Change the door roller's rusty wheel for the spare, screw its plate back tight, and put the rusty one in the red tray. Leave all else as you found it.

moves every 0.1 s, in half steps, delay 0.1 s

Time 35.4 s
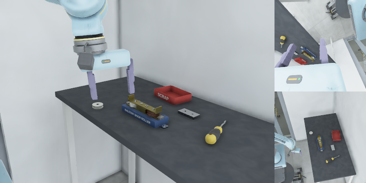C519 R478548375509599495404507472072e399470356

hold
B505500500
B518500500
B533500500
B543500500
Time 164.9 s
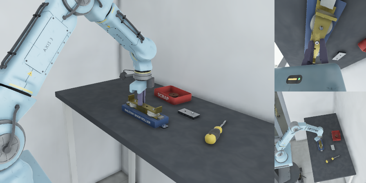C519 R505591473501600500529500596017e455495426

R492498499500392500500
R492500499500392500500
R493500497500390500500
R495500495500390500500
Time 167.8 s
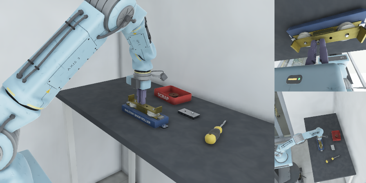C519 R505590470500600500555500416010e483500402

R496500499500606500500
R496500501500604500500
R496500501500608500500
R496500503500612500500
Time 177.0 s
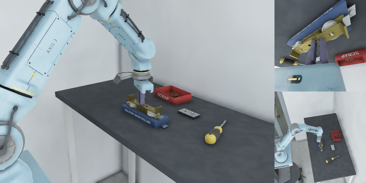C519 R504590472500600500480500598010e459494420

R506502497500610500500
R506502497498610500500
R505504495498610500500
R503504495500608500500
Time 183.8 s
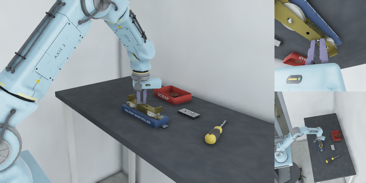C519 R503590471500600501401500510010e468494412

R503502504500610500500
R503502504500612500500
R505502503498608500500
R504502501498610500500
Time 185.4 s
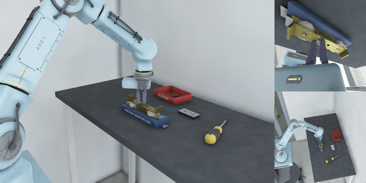C519 R505590471499600500597500478010e447497433

R499504494498604498500
R499504496498584500500
R500504498500554500500
R500504498500526500500
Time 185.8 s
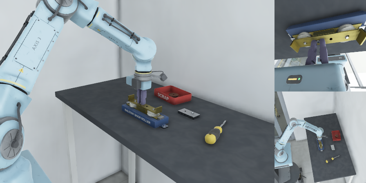C519 R505590470499600500558501419009e440501439

hold
hold
R502504498500500498508
hold
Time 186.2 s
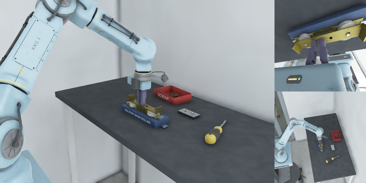C519 R505590470499600500555500416009e440501440

hold
R498500500
hold
R500500498
R503496495
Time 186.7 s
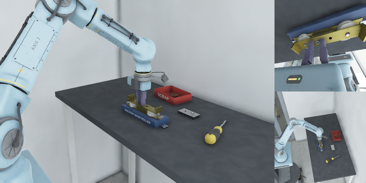C519 R505591470500600500555500416017e439501440

R503486495
R502476498500498500500
R508482501500484500500
R520494501500466500500
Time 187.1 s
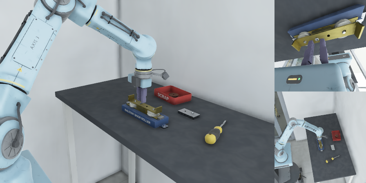C519 R506587469500600500559500419017e440499438

R535500501498442500500
R545500502500420500500
R553502504500406500500
R557502504500398500500
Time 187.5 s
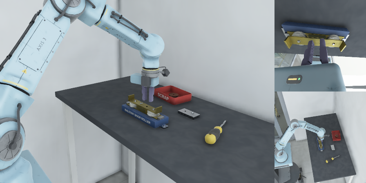C519 R514587470500600500589500455017e447500436

R555504506500398500500
R555504504500396500500
R553504504500394500500
R551506505502396500500
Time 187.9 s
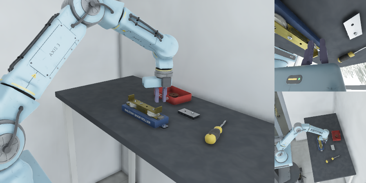C519 R526588470501600499595500531017e461503431

R551506505502394500500
R549508503500398500500
R547506501500398500500
R546508499500400500500
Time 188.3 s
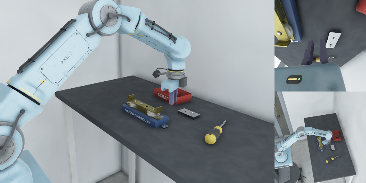C519 R537589471500600500545500590017e473509427

R544510500500400500500
R544510498500400500500
R542510496502408500500
R540510496502412498500
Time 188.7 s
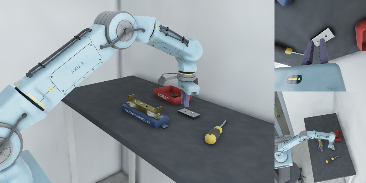C519 R547591471500600500471500596017e484516423

R532514497502432498500
R520520497500458500500
R508516499500480500500
hold
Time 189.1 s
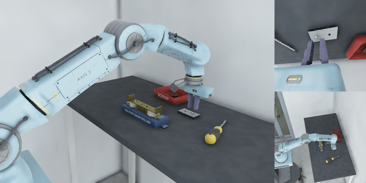C519 R553595470500600500434500575017e490523421

hold
hold
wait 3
R500508500
R500516500
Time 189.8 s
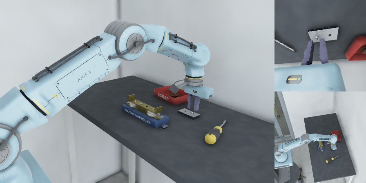C519 R553595470500600501433500574017e490523421

R502520500
R502518498
R502512498
R502506498500500500483
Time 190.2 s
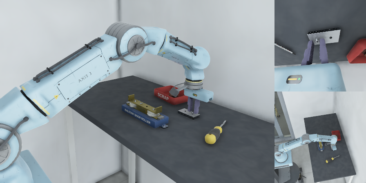C519 R553599470500600501433500574017e491524421

hold
hold
hold
hold
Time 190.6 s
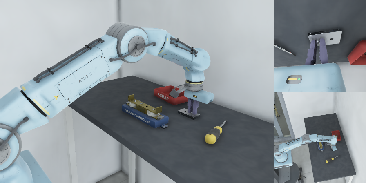C519 R553599469500600501433500574010e491524421

hold
R502494500
R502488500
R500482500
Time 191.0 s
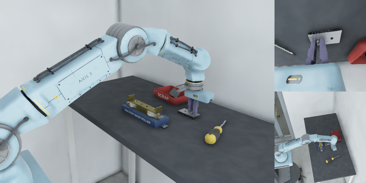C519 R554598469500600501433500574009e491524421

R498480498500496500500
R490484497500482500500
R479488497500462500500
R465486497500434500500
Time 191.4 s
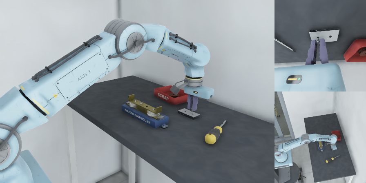C519 R552595469500600501426500567009e491522420

R452484493500412500500
R448482491500400500500
R446482492500394500500
R444482492500390500500
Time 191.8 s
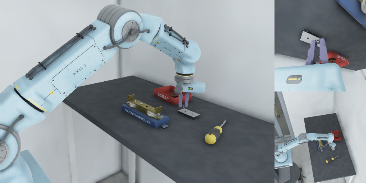C519 R542591468500600500400500505009e487513415

R446482490500390500500e492464459
R448484489500390500500
R450486491500392500500
R447486494500390500500
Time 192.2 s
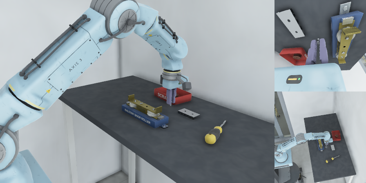C519 R530588466500600500429500429009e485505407

R449488493500390502500
R450490493500390502500
R451492495500392500500
R453490497500398500500
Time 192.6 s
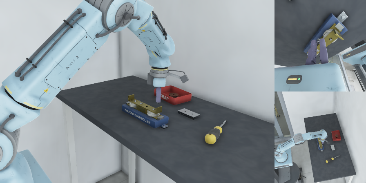C519 R519585464500600500506500400009e483500400

R457494498500410500500
R471506498500436502500
R484512498500462502500
R494510499500484500500
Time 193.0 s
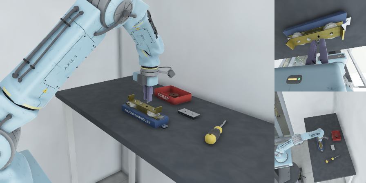C519 R511585464500600500560500420009e483498396

hold
hold
hold
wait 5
R500502500
